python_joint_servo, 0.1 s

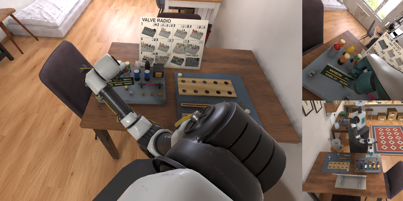R joints 22 5 100 -25 -88 38, 517 -349 164, 5 -9 -99, 70 -71 10, 0, tips 15 38 124, 24 52 126, 6 54 125, -10 43 56, -22 42 50. Torso joints 356. Base. Head -49 53. Camera 55 -61 698, 37 -45 -81, -75 -66 2
arm.servo_j([0.381, 0.095, 1.738, -0.434, -1.539, 0.671])
arm.gripper.move(0.000)
arm.move_thumb(0.015, 0.038, 0.124)
arm.move_index(0.024, 0.052, 0.126)
arm.move_middle(0.006, 0.054, 0.125)
arm.move_ring(-0.010, 0.043, 0.056)
arm.move_little(-0.022, 0.042, 0.050)
torso.move(0.356)
base.move(0.000, 0.000, 0.000)
head.move(-0.852, 0.918)

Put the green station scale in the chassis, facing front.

arm.servo_j([0.419, 0.002, 1.661, -0.581, -1.544, 0.687])
arm.move_thumb(0.018, 0.051, 0.119)
arm.move_index(0.022, 0.044, 0.123)
arm.move_middle(0.005, 0.049, 0.123)
arm.move_little(-0.021, 0.041, 0.051)
head.move(-0.853, 0.916)
